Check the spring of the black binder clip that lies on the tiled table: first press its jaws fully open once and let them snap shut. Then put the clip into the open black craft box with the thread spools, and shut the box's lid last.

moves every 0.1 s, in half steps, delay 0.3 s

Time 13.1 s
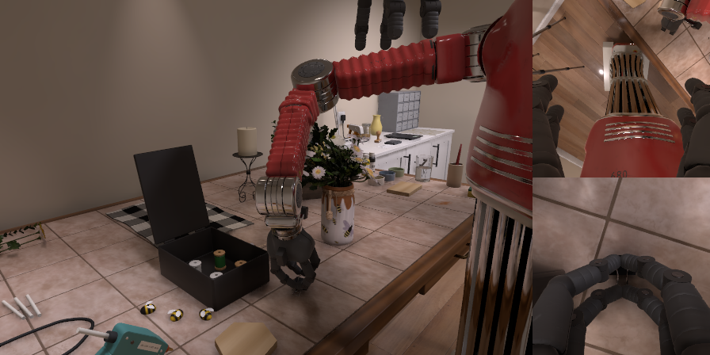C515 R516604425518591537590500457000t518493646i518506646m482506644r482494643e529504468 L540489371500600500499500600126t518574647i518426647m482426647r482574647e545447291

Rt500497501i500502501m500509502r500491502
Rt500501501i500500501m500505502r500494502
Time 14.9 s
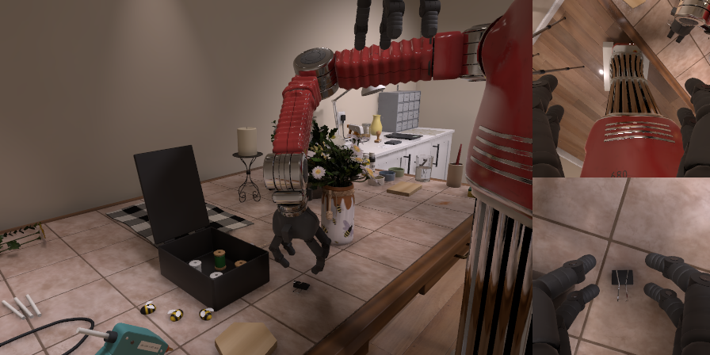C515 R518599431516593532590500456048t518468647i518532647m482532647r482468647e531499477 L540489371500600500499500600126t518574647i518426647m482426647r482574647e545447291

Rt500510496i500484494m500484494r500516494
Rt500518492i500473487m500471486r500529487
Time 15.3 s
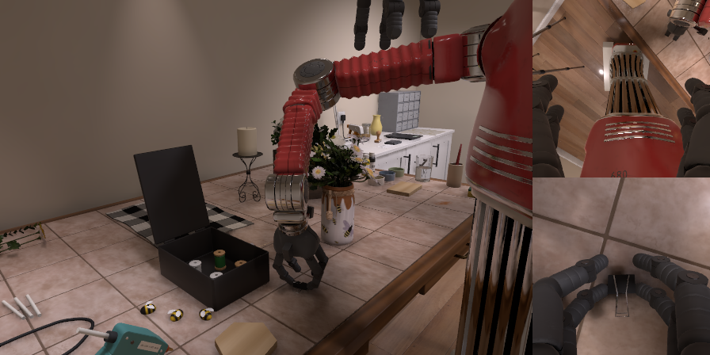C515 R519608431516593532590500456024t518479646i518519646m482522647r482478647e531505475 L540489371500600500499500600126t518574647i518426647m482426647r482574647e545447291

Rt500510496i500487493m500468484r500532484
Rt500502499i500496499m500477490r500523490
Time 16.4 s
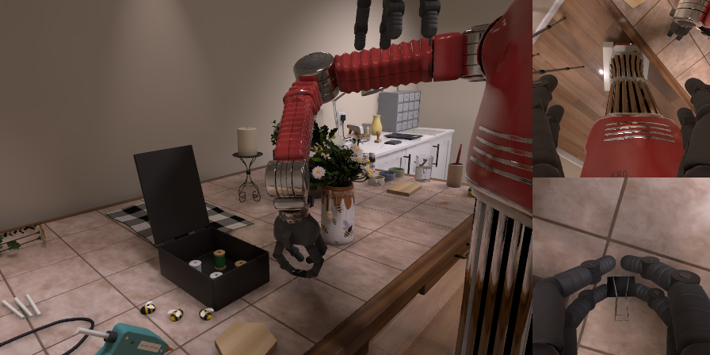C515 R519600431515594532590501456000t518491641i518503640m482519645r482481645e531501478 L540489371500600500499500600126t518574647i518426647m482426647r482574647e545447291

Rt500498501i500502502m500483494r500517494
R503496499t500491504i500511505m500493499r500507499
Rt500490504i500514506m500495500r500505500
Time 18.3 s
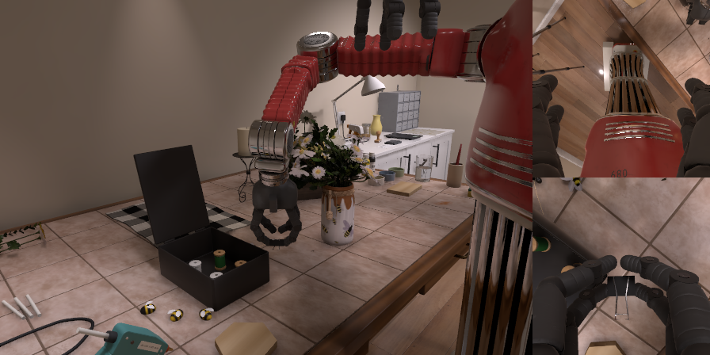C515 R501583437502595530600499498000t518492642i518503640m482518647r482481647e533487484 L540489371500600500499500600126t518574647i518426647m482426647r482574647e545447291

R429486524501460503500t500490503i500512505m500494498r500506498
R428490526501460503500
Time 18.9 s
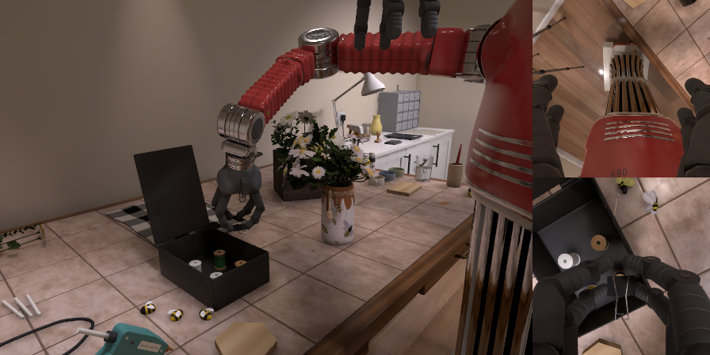C515 R478578444488595528592500538014t518483645i518512645m482519647r482480647e533486484 L540489371500600500499500600126t518574647i518426647m482426647r482574647e545447291

R436514523505464503500t500511494i500484491m500466482r500534482
R445512518505472503500t500504498i500494497m500474489r500526489
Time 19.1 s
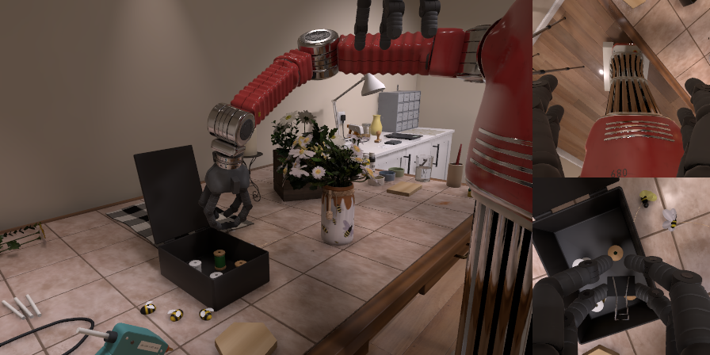C515 R473578446485595527588500547006t518487644i518508643m482519647r482480646e533487483 L540489371500600500500500600126t518574647i518426647m482426647r482574647e545447291

R457514515503482504500t500497501i500503502m500484494r500516494
R473510510501490503500t500490504i500513506m500494499r500506499
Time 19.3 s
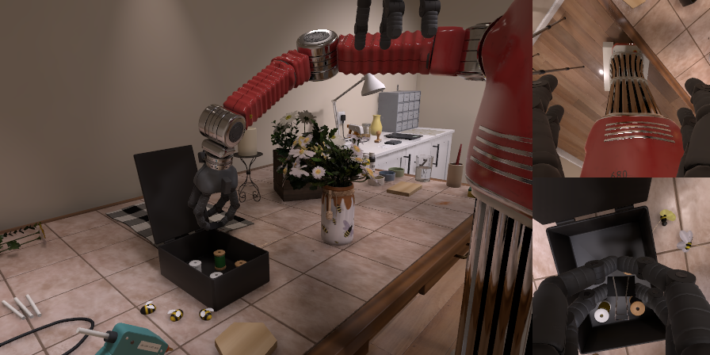C515 R463580449479594526578500562000t518492642i518502640m482518646r482481646e532489481 L540489371500600500500500600126t518574647i518426647m482426647r482574647e545447291

R488504506t500491503i500512505
Rt500497501i500506502m500490497r500510497
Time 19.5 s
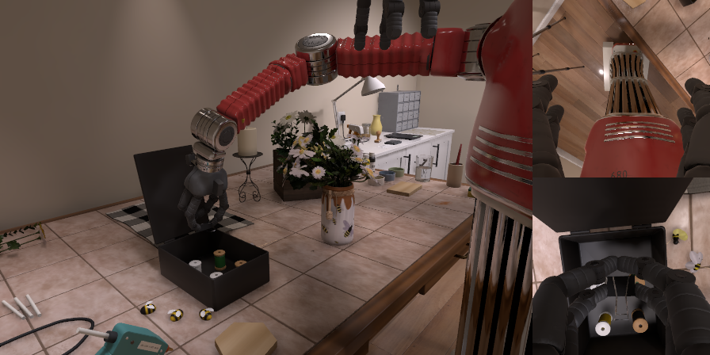C515 R459581450477594526574499568000t518492642i518502640m482518646r482481646e531490480 L540489371500600500499500600126t518574647i518426647m482426647r482574647e545447291

Rt500508497i500490495m500480492r500520492
Rt500517492i500477488m500469485r500531485
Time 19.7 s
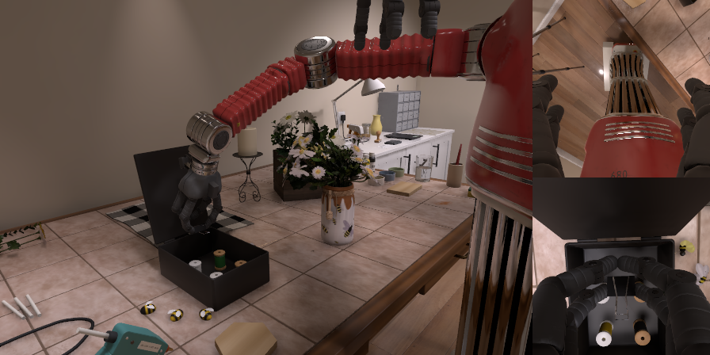C515 R455582452475593525571500571001t518488643i518506642m482519647r482480647e531492479 L540489371500600500499500600126t518574647i518426647m482426647r482574647e545447291

Rt500519491i500474485m500464480r500536481
R500500500t500511495i500485492m500467483r500533484
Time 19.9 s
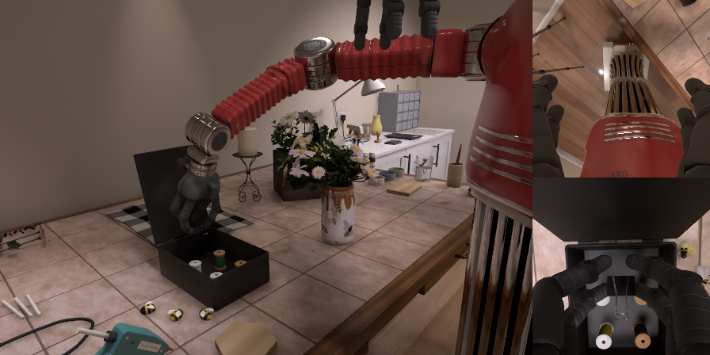C515 R455583452475593525570500571014t518483645i518513645m482519647r482480647e531492479 L540489371500600500499500600126t518574647i518426647m482426647r482574647e545447291

R497524505t500504499i500495498m500476490r500525490
R494552508t500497502i500504503m500485495r500515495
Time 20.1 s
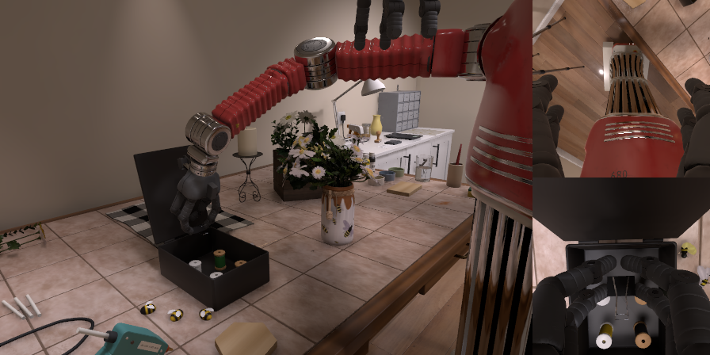C515 R455583452475593525570500571000t518492642i518503640m482518647r482481646e531492479 L540489371500600500499500600126t518574647i518426647m482426647r482574647e545447291

R495572506502498501500t500491503i500512505m500494498r500506498
R496572503m500494498
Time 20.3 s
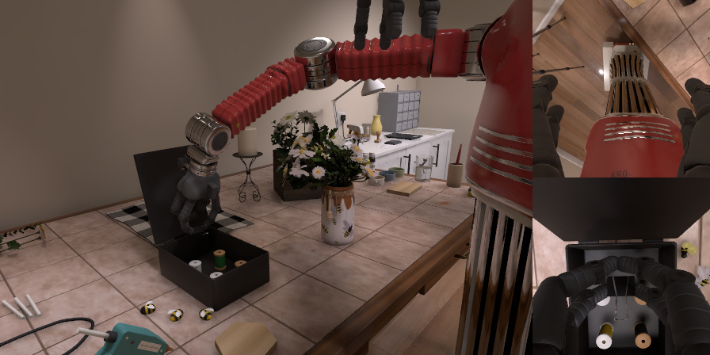C515 R454583452475593525570500571000t518492642i518502640m482518646r482481646e531493478 L540489371500600500499500600126t518574647i518426647m482426647r482574647e545447291

R501566503t500496501i500506502m500491497r500509497
R502556501499500502500t500506498i500492497m500483494r500518494
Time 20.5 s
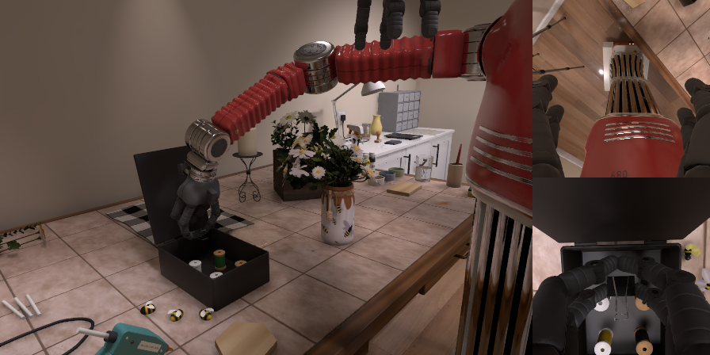C515 R454588453475593525571500571000t518491643i518503641m482518647r482481647e530496477 L540489371500600500499500600126t518574647i518426647m482426647r482574647e545447291

R502544501t500515494i500480490m500472487r500528488
R502530501t500519491i500474485m500465481r500535482
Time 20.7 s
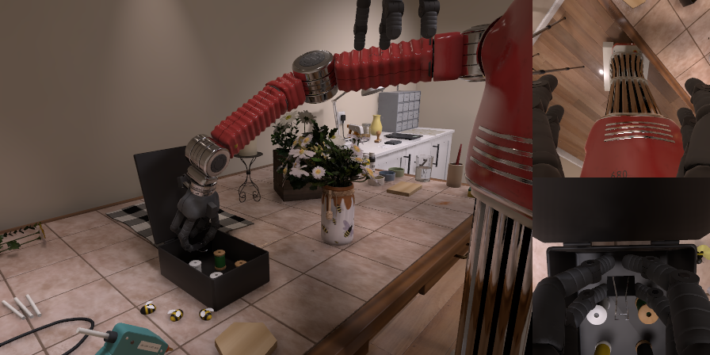C515 R453596453475593526570499571010t518485645i518511644m482519647r482480647e530501475 L540489371500600500499500600126t518574647i518426647m482426647r482574647e545447291

R503516499t500512494i500483490m500467483r500533484
Rt500504498i500494497m500475489r500524490
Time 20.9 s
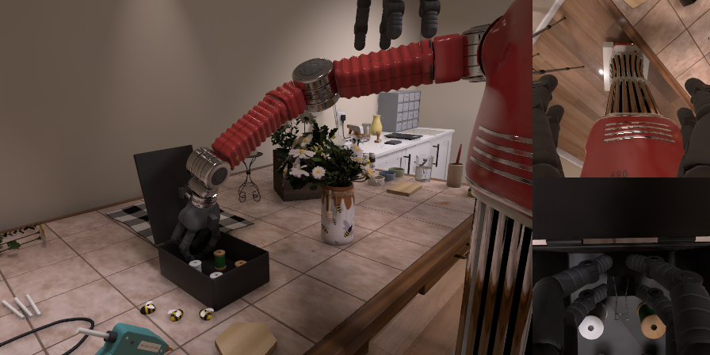C515 R453604453474593525570500571005t518487644i518509643m482519647r482481647e530507472 L540489371500600500499500600126t518574647i518426647m482426647r482574647e545447291

Rt500497501i500503502m500485495r500515495
Rt500491504i500512505m500494499r500506499
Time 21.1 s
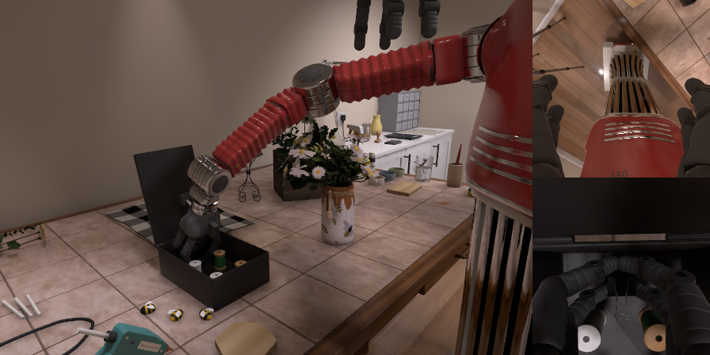C515 R453606453474593525570500571000t518492642i518503640m482518647r482481646e530508471 L540489371500600500499500600126t518574647i518426647m482426647r482574647e545447291

Rt500491503
R502498501t500491503i500513504m500498499r500502499
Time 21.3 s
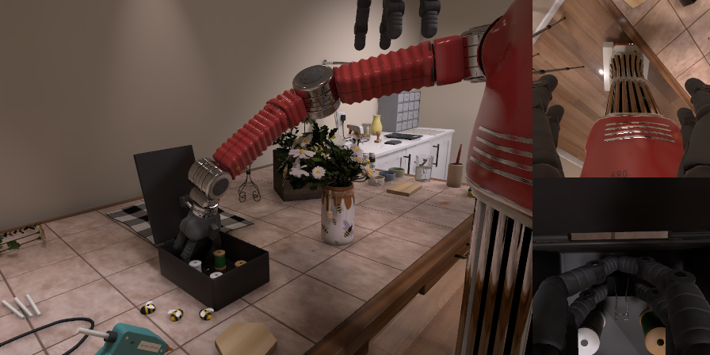C515 R453607453474593525570500572000t518492642i518503640m482518646r482481646e530509471 L540489371500600500499500600126t518574647i518426647m482426647r482574647e545447291

Rt500489501i500515502m500506499r500495499
Rt500487501i500517502m500511500r500491500
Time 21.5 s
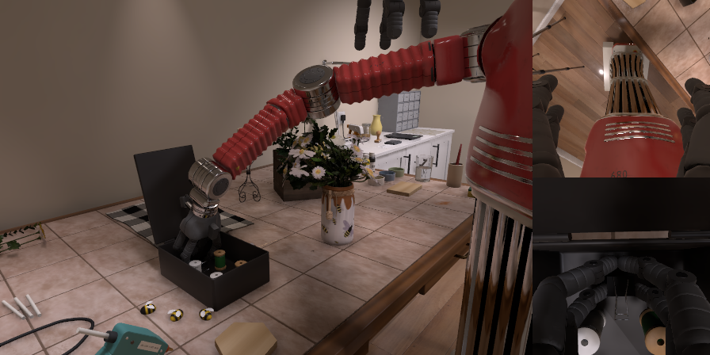C515 R453607453474593525570500572001t518489643i518506642m482518647r482480647e530509471 L540489371500600500499500600126t518574647i518426647m482426647r482574647e545447291

Ri500513501m500511500r500491500
Rm500510500r500491500
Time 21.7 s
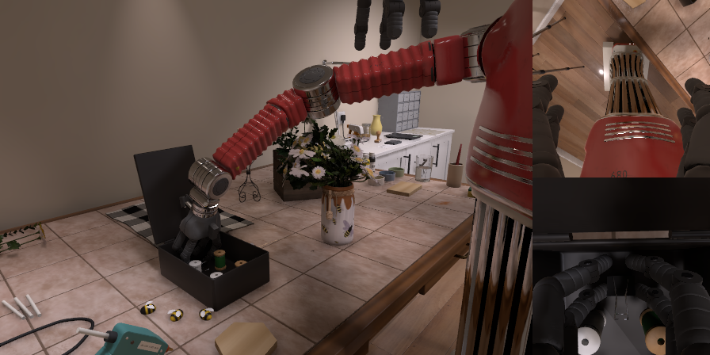C515 R453607453474593525570500572015t518482646i518514645m482519647r482480647e530509471 L540489371500600500499500600126t518574647i518426647m482426647r482574647e545447291

Rm500508500r500493500
Ri500501500
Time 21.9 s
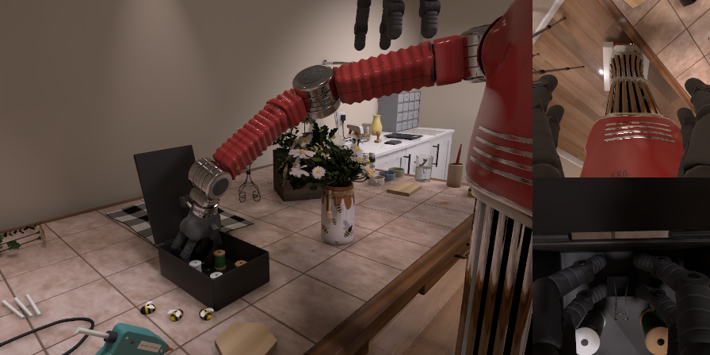C515 R453607453474593525570500572037t518473646i518526647m482524646r482475646e530509471 L540489371500600500499500600126t518574647i518426647m482426647r482574647e545447291

Rm500504501r500498500
Rm500502501
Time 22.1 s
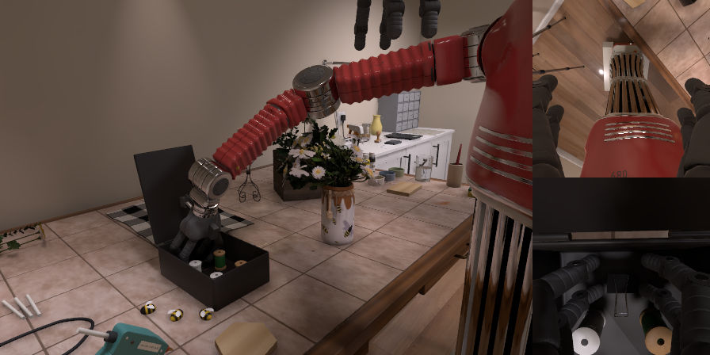C515 R453607453474593525570500572044t518470647i518530647m482530646r482470647e530509471 L540489371500600500499500600126t518574647i518426647m482426647r482574647e545447291

Rr500501500
Rm500501501r500502500
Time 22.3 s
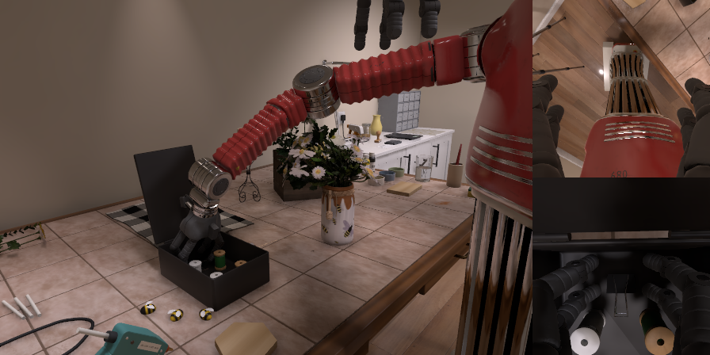C515 R453607453474593525570500571045t518470647i518530647m482532646r482468646e530509471 L540489371500600500499500600126t518574647i518426647m482426647r482574647e545447291

Rm500500501
R500494500r500502500
R500468500
R502436501498502499500m500499500
R505410503496510503500m500498499e499436530
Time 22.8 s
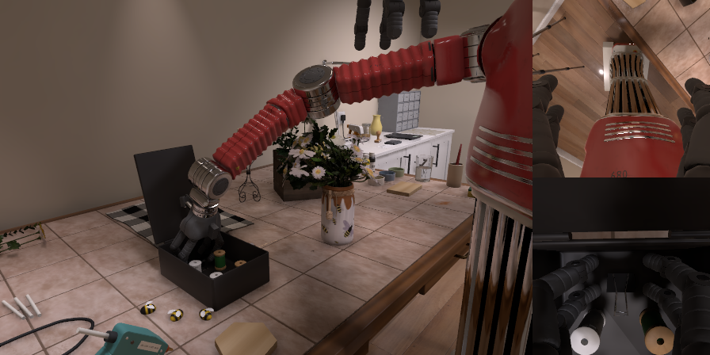C515 R453607453474593525570500571045t518470647i518530647m482532647r482469646e530508471 L540489371500600500499500600126t518574647i518426647m482426647r482574647e545447291

R513406502496518505500
R515408505492528507500
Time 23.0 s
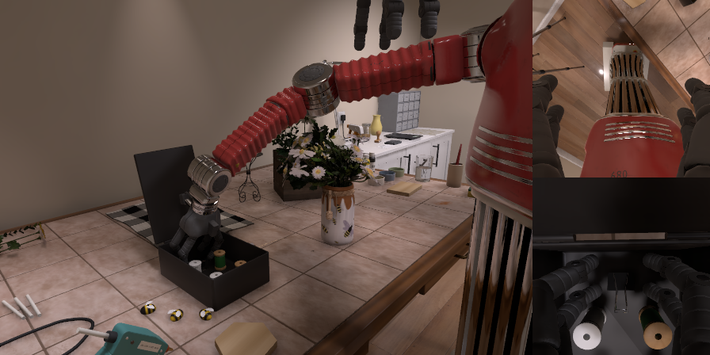C515 R453601453474593525570500571045t518470647i518530647m482532647r482470646e530504474 L540489371500600500499500600126t518574647i518426647m482426647r482574647e545447291

R515420510491534509500m500499500
R516428512490536511500
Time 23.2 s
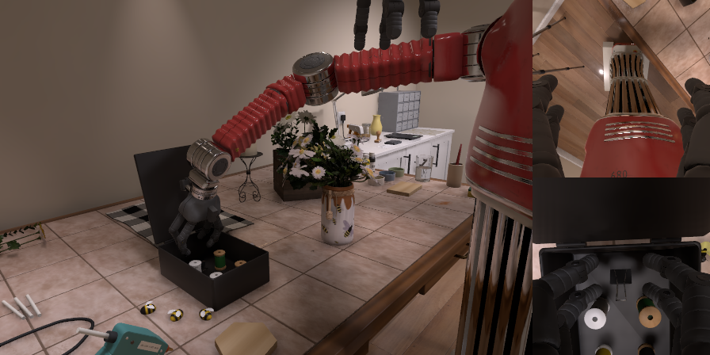C515 R454592453474593525574503567045t518470647i518530647m482531647r482470646e531497477 L540488371500600500499500600126t518574647i518426647m482426647r482574647e545447291

R517432510491536509500
R516430512489538510500
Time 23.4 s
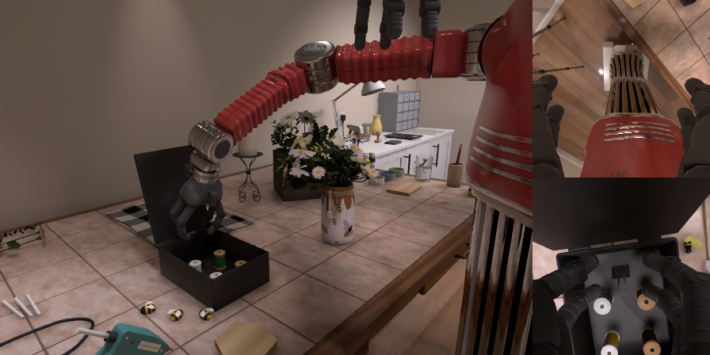C515 R455585454474593525580506560045t518470647i518530647m482530646r482470646e531494479 L540489371500600500499500600126t518574647i518426647m482426647r482574647e545447291

R515432516489538508500
R513430519490538511500
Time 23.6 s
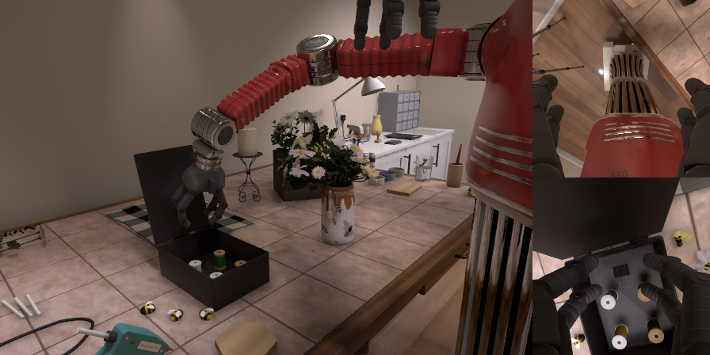C515 R457578455474593525586511549045t518470647i518530647m482530646r482470646e533490483 L540489371500600500499500600126t518574647i518426647m482426647r482574647e545447291

R512430521490536511500
R510426527490536511500
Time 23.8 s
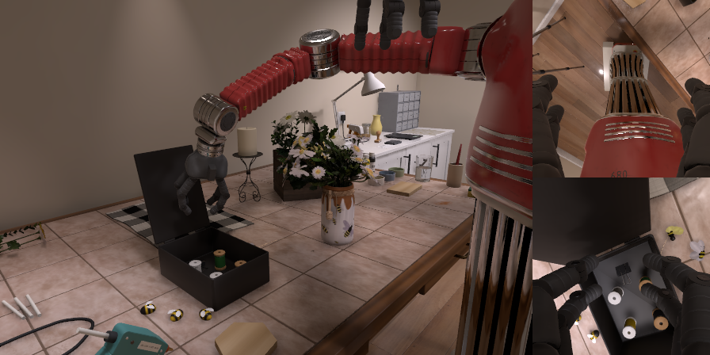C515 R458571456474593525592516536045t518470647i518530647m482530647r482470646e534486486 L540489371500600500499500600126t518574647i518426647m482426647r482574647e545447291

R509424533491538509500e521466525
R506422538491538509500e522464524
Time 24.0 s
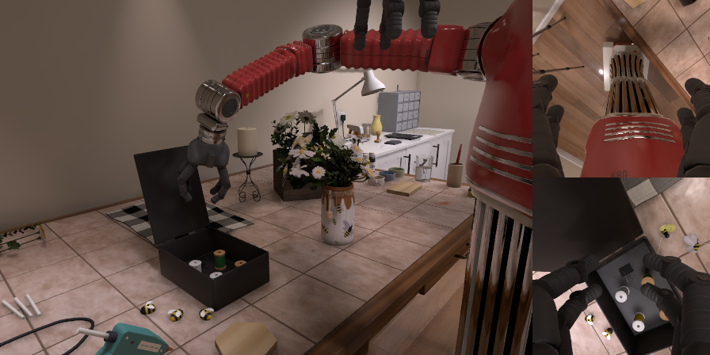C515 R460565458473593526595521523045t518470647i518530647m482530647r482470646e536483489 L540489371500600500499500600126t518574647i518426647m482426647r482574647e545447291

R502422543490536511500e524464525
R498424546489536510500
